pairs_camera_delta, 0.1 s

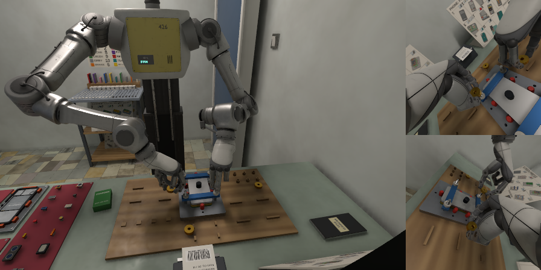R -112 180 687, 0 90 44, 99 6 -11, 21, tips 16 33 134, 26 69 135, 7 71 135, -11 44 62. L 46 160 668, -1 89 45, 19 -44 88, 21, tips 15 -30 134, 25 -68 136, 7 -68 135, -11 -47 60. Base. Camera 544, 1 -89 -45

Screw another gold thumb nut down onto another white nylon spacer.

R: position x=+19 y=-37 z=+29 rotation rx=+0.5 ry=-8.2 rz=-3.8 grip=-15 thumb thumb_x=+1 thumb_y=+15 thumb_z=-5 index index_x=-2 index_y=-9 index_z=-3 middle middle_x=+0 middle_y=-7 middle_z=-2 ring ring_x=+0 ring_y=+1 ring_z=-1 | L: position x=+0 y=+0 z=+0 grip=-15 thumb thumb_x=+1 thumb_y=-17 thumb_z=-4 index index_x=-2 index_y=+11 index_z=-4 middle middle_x=+0 middle_y=+5 middle_z=-2 ring ring_x=+0 ring_y=+0 ring_z=+0 | base forward=+0 left=+0 turn_left=+0.0
